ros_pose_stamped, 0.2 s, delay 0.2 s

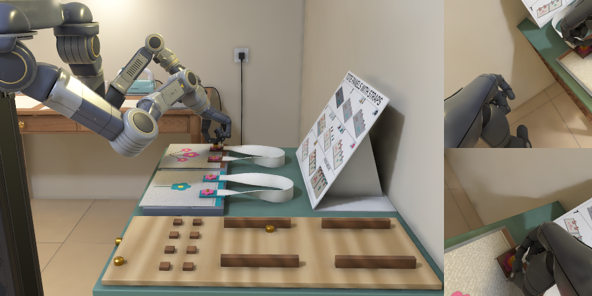R 480 242 40, 0 0 -100, 86 51 0, 0, tips 18 39 107, 19 51 108, 7 43 74, -10 40 66, -21 39 59. L 374 440 127, 0 0 -100, -100 0 0, 30, tips 16 -16 107, 16 -78 108, 6 -44 74, -10 -40 66, -21 -39 60. Base. Camera 571 -1152 473, -5 95 -30, 100 5 -1
right_pose: {position: {x: 0.4797, y: 0.2422, z: 0.0403}, orientation: {x: 0.495, y: 0.869, z: 0.000, w: 0.001}}
right_gripper: {position: 0.0000}
right_thumb: {thumb_x: 0.0177, thumb_y: 0.0385, thumb_z: 0.1068}
right_index: {index_x: 0.0191, index_y: 0.0514, index_z: 0.1083}
right_middle: {middle_x: 0.0066, middle_y: 0.0431, middle_z: 0.0739}
right_ring: {ring_x: -0.0099, ring_y: 0.0402, ring_z: 0.0658}
right_little: {little_x: -0.0212, little_y: 0.0393, little_z: 0.0592}
left_pose: {position: {x: 0.3739, y: 0.4397, z: 0.1273}, orientation: {x: -0.706, y: 0.708, z: -0.002, w: 0.002}}
left_gripper: {position: 0.0298}
left_thumb: {thumb_x: 0.0157, thumb_y: -0.0160, thumb_z: 0.1069}
left_index: {index_x: 0.0159, index_y: -0.0780, index_z: 0.1076}
left_middle: {middle_x: 0.0064, middle_y: -0.0435, middle_z: 0.0743}
left_ring: {ring_x: -0.0096, ring_y: -0.0399, ring_z: 0.0664}
left_little: {little_x: -0.0210, little_y: -0.0388, little_z: 0.0598}
base: {forward: 0.0000, left: 0.0000, turn_left: 0.000}

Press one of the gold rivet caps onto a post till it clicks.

right_pose: {position: {x: 0.4791, y: 0.2413, z: 0.0272}, orientation: {x: 0.495, y: 0.869, z: 0.001, w: 0.000}}
right_thumb: {thumb_x: 0.0191, thumb_y: 0.0526, thumb_z: 0.0982}
right_index: {index_x: 0.0216, index_y: 0.0380, index_z: 0.0987}
right_middle: {middle_x: 0.0066, middle_y: 0.0431, middle_z: 0.0709}
right_ring: {ring_x: -0.0099, ring_y: 0.0402, ring_z: 0.0628}
right_little: {little_x: -0.0212, little_y: 0.0393, little_z: 0.0572}
left_pose: {position: {x: 0.3737, y: 0.4395, z: 0.1275}, orientation: {x: -0.706, y: 0.708, z: -0.002, w: 0.002}}
left_gripper: {position: 0.0302}
left_thumb: {thumb_x: 0.0159, thumb_y: -0.0153, thumb_z: 0.1068}
left_index: {index_x: 0.0158, index_y: -0.0781, index_z: 0.1075}
left_middle: {middle_x: 0.0064, middle_y: -0.0437, middle_z: 0.0737}
left_ring: {ring_x: -0.0096, ring_y: -0.0398, ring_z: 0.0663}
left_little: {little_x: -0.0208, little_y: -0.0388, little_z: 0.0598}
base: {forward: 0.0000, left: -0.0002, turn_left: 0.000}
